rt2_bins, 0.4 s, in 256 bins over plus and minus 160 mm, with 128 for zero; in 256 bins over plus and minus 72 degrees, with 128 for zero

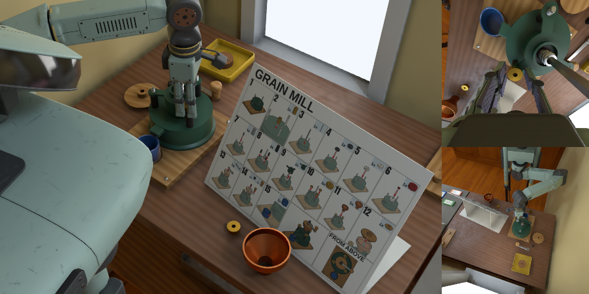R 638 19 148, 0 0 -100, 96 27 0, 36. Base. Camera -173 -460 1004, 61 30 -73, 44 -90 -1

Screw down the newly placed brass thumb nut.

0 128 128 128 129 128 219 179 128 128 128
